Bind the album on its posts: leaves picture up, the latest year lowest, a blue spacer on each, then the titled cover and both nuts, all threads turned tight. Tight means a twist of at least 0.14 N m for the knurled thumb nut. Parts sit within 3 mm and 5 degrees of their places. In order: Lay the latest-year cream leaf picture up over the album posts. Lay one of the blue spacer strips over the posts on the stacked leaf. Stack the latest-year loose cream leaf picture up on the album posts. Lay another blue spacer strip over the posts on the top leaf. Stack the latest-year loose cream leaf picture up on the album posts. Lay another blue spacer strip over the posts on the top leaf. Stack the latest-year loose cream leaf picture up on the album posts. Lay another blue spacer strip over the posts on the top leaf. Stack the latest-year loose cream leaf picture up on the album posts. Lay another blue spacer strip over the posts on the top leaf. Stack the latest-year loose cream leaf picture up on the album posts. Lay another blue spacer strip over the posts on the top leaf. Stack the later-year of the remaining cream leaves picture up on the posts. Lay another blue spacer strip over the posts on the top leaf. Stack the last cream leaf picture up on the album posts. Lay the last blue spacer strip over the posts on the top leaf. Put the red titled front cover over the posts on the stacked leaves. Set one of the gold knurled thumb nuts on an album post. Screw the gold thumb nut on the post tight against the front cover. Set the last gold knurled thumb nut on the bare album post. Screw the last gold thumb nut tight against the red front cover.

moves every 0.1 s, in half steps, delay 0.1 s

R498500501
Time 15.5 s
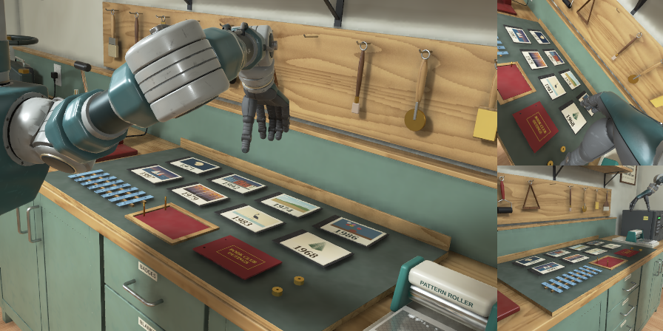C518 R511567511500600501536500593096t515488623i521606624m504606625r487607622l472604602e483521408

B501503505
B505510516
B510520533
B515531549
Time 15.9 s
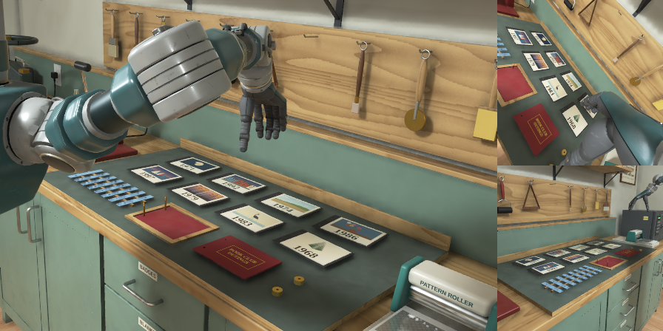C518 R507567518499600501533499595096t515488623i521606624m504606625r487607622l472604602e483521415

B518540562
B520546571
B521548575
B521547575
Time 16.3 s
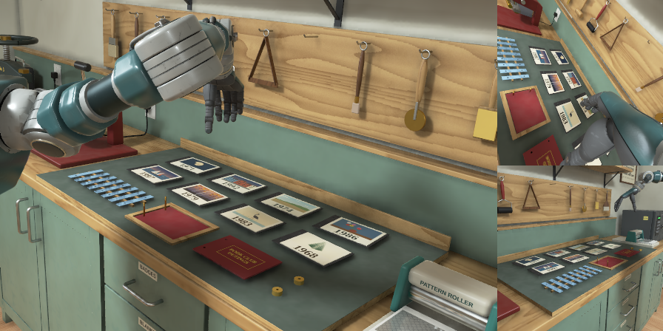C518 R480567554499600500514500599096t515488623i521606624m504606625r487607622l472604602e477521447

B519544570
B517539562
B514532551
B510522536
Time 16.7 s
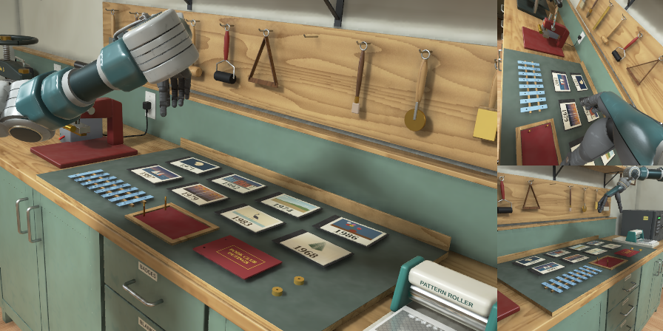C518 R450567581499600500496500600096t515488623i521606624m504606625r487607622l472604602e466521475

B505511519
hold
hold
hold
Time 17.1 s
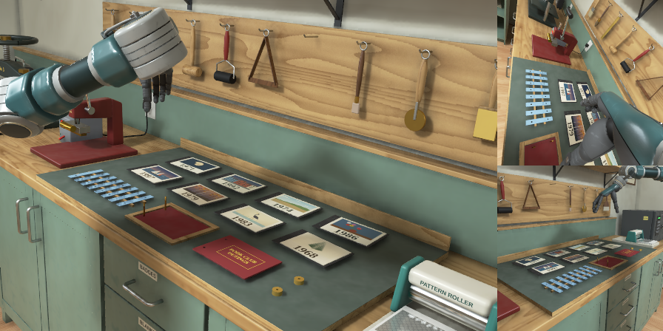C518 R445567585499600500493500600096t515488623i521606624m504606625r487607622l472604602e463521480

hold
hold
hold
hold
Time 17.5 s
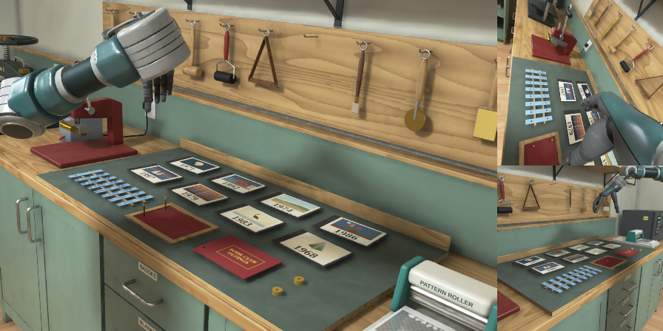C518 R444567585499600500493500600096t515488623i521606624m504606625r487607622l472604602e463521480

hold
R498498499
R496488499e502490499
R496470499e502472499
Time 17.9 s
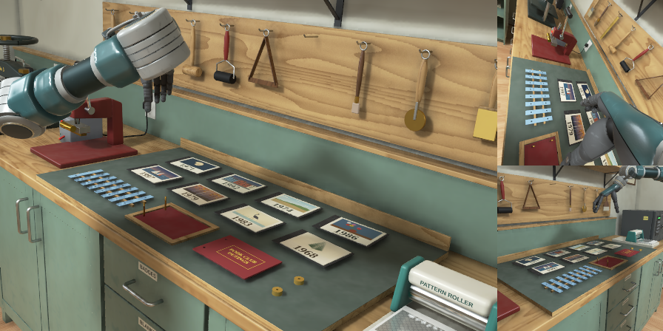C518 R444567585499600500493500600096t515488623i521606624m504606625r487607622l472604602e463520480

R498454501e502458499
R498450501e500456500
R498456501e500460500
R498470499e502468499
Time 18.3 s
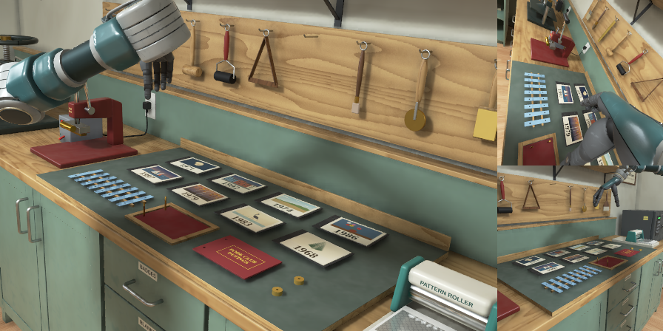C518 R444558585499600501493499600096t515488623i521606624m504606625r487607622l472604602e463513480

R498486499
hold
hold
hold
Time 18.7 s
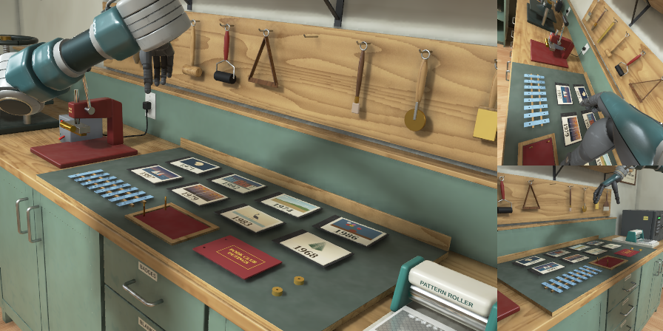C518 R444556585499600500493500600096t515488623i521606624m504606625r487607622l472604602e463509480

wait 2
R501500502500502500500
R506506507501504504500e508514506
R515514515500508508500e518528513
R521522523499514511500e527540521
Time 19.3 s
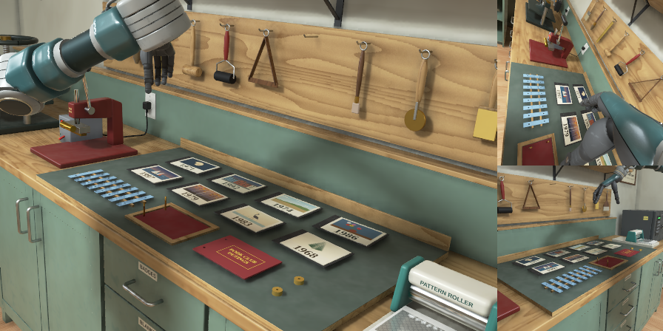C518 R445557586497600501494499600096t515488623i521606624m504606625r487607622l472604602e465511481

R528530532498518513500e531544528
R530540539498520515500e533552536
R532552545497522518500e536562544
R530564554495526518500e536572554
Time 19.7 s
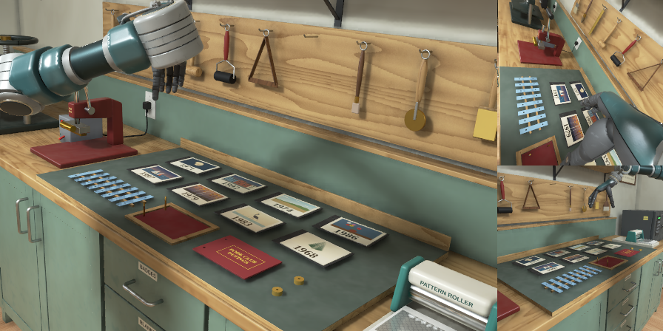C518 R451563593487599500507501600096t515488623i521606624m504606625r487607622l472604602e471521489

R525574564493528519500e534578567
R516584570490530517500e528578577
R508592577487530514500e522576590
R497598582486528510500e514572598
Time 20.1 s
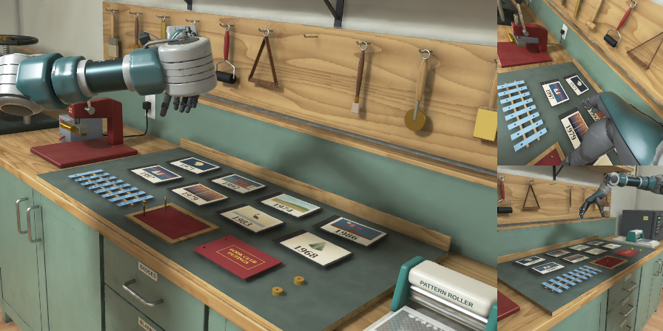C518 R456579606473596498526509596096t515488623i521606624m504606625r487607622l472604602e478537504

R486600587487526506500e503566605
R474596589488526501500e492564609
R465592587489526497500e485556613
R458580587491524492500e474542614
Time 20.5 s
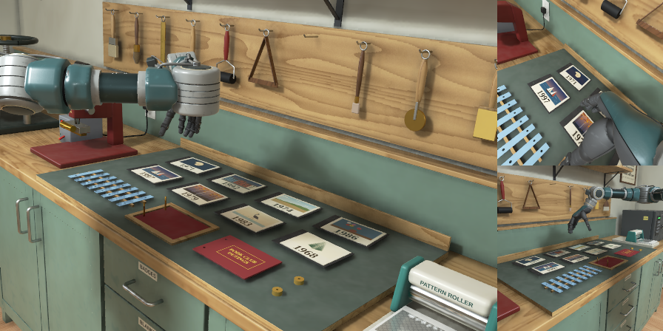C518 R454597622468595494541519589096t515488623i521606624m504606625r487607622l472604602e478547521

R454568586494522487500e465532610
R454554584497520482500e457522610
R452542578500516479500e454514599
R455528573506514477500e451504591
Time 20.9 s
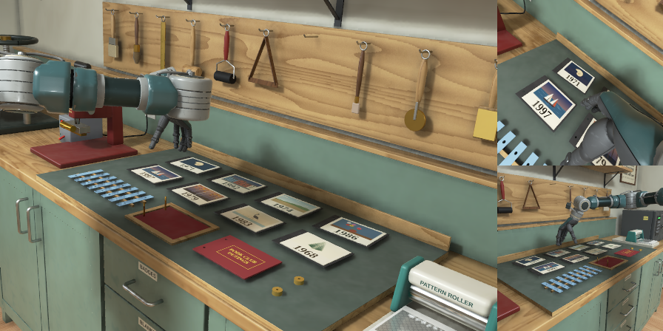C518 R445613642476597493557520579096t515488623i521606624m504606625r487607622l472604602e469555549

R457518567508512479500e450502581
R463506559509512481500e453502568
R467498551510508483500e458496556
R472494541510506485500e463494546
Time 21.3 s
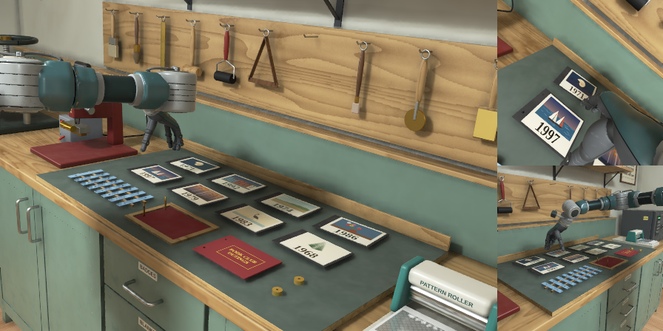C518 R437617656489599499566508575096t515488623i521606624m504606625r487607622l472604602e459555563

R480492531509504487500e472496533
R487494518506504492500e479500523
R492496509e489502512
R496498501e495498506
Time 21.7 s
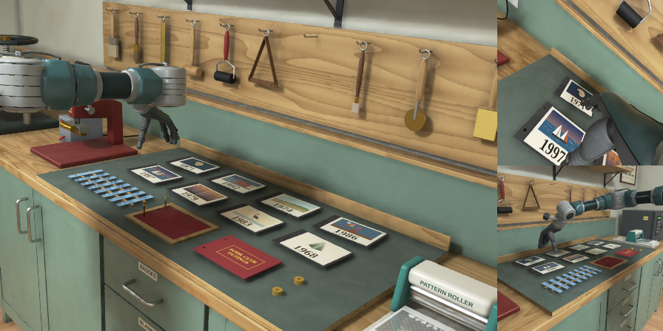C518 R434616662497600504568499573096t515488623i521606624m504606625r487607622l472604602e456554567

Re499498502
hold
hold
R499516496
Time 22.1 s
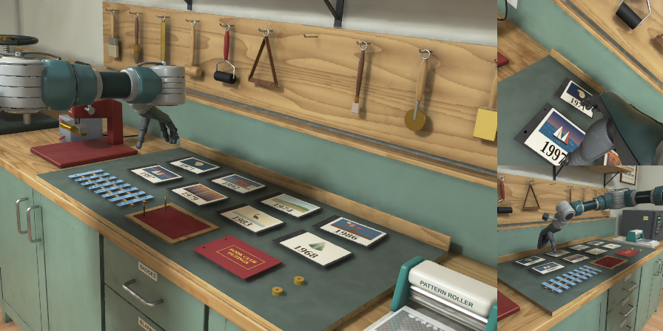C518 R434616663497600504569499573096t515488623i521606624m504606625r487607622l472604602e455553568

R500538494
R500556494
R500562494
R500556494
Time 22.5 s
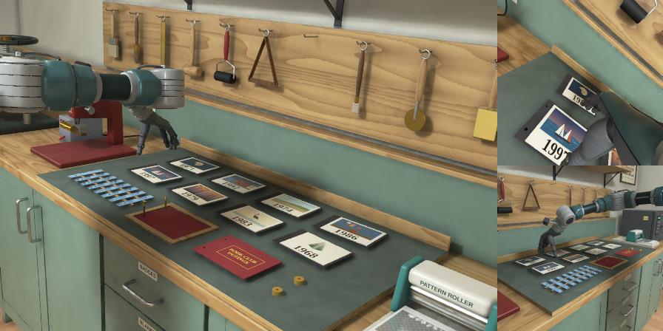C518 R434624662497600504569499573096t515488623i521606624m504606625r487607622l472604602e454558568

R500548494
R499532496
R499520496
R499510496
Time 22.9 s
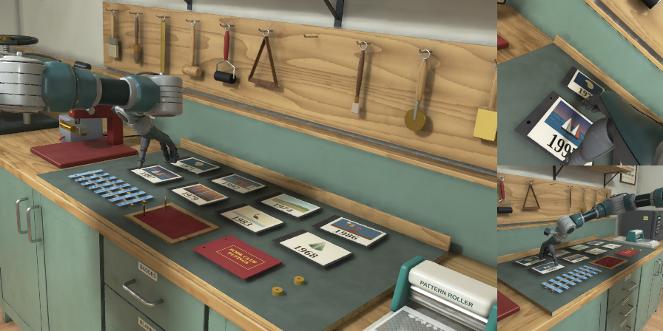C518 R435633662497600504569499573096t515488623i521606624m504606625r487607622l472604602e454561568

R499506496
hold
hold
hold
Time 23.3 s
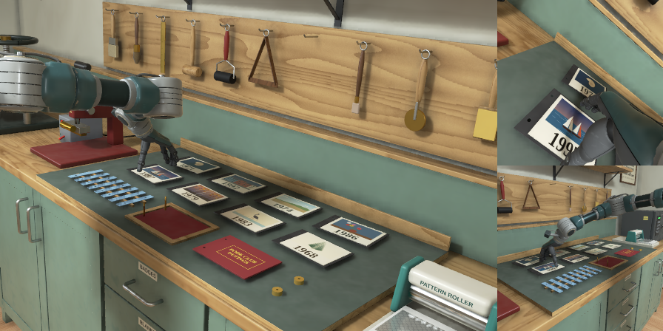C518 R435635661497600504569499573096t515488623i521606624m504606625r487607622l472604602e453561568

hold
hold
R497496497
hold
R499496496
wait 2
R497498497i501509496m500510498r499509497l500495503
